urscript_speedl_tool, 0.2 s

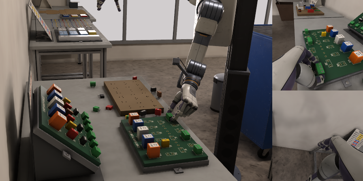R -144 227 1931, 0 100 0, -99 0 17, 96, tips 15 -12 123, 21 106 124, 4 106 125, -13 107 122, -28 104 102. L 148 514 1138, -61 77 -19, -27 2 96, 17, tips 15 -25 124, 15 -69 125, 7 -45 63, -10 -43 56, -22 -42 51. Base. Camera 554, 1 35 94, 100 -4 0

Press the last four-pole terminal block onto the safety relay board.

speedl(in_tool([0.000, 0.000, 0.000, 0.00, 0.00, 0.00]), a=5) # right
rq_move(0) # right
set_thumb([0.000, 0.000, 0.000]) # right
set_index([0.000, 0.000, 0.000]) # right
set_middle([0.000, 0.000, 0.000]) # right
set_ring([0.000, 0.000, 0.000]) # right
set_little([0.000, 0.000, 0.000]) # right
speedl(in_tool([0.022, 0.001, -0.026, 0.00, 0.00, 0.00]), a=5) # left
rq_move(251) # left
set_thumb([-0.001, 0.009, 0.007]) # left
set_index([-0.003, -0.005, 0.000]) # left
set_middle([0.000, 0.000, 0.000]) # left
set_ring([0.000, 0.000, 0.000]) # left
set_little([0.000, 0.000, 0.000]) # left
set_base([0.000, 0.000, 0.00])
